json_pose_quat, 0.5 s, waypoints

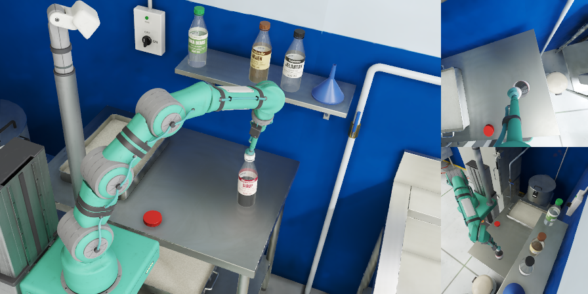R 338 578 208, -16 19 -97, 98 -5 -17, 40. Camera 664 -753 1365, -24 73 -64, 93 36 6
{"arm": {"position": [0.338, 0.578, 0.208], "rotation": [0.124, -0.725, -0.677, -0.007], "gripper": 0.040}}

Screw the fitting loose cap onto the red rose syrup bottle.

{"arm": {"position": [0.336, 0.573, 0.200], "rotation": [0.175, -0.710, -0.681, 0.018]}}
